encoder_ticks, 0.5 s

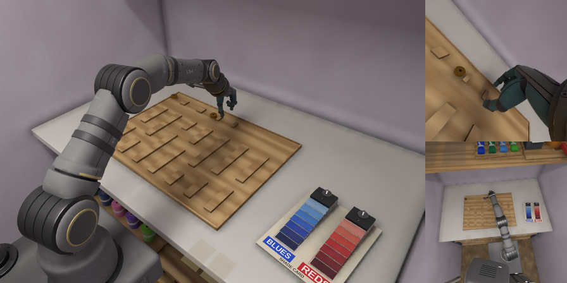R joints -14 49 -5 64 -7 30 17, 675 114 79, 0 -1 -100, 100 0 0, 23, tips 13 14 104, 13 64 105, 5 37 63. Torso joints 514. Base. Camera -25 -444 651, 58 53 -62, 65 -76 -4
1884,2610,1988,2778,1965,2393,2244,23,13,14,104,13,64,105,5,37,63,514,0,0,2048

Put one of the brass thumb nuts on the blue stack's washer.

1797,2803,1956,2510,1954,2484,2344,24,13,14,104,13,64,105,5,37,63,514,0,0,2048
